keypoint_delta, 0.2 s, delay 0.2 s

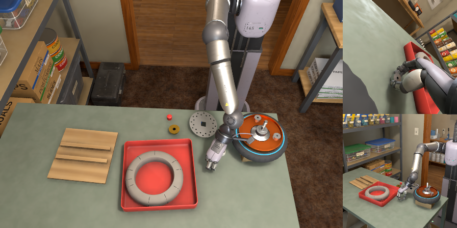R 158 962 456, 0 100 0, -62 0 -78, 17, tips 13 25 104, 20 54 105, 6 56 105, -8 34 49. Base. Camera 984, 0 81 58, 100 0 0

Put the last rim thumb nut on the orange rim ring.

R519456509484500492516500508t501517494i499492497m500490496r500501499 B500500500
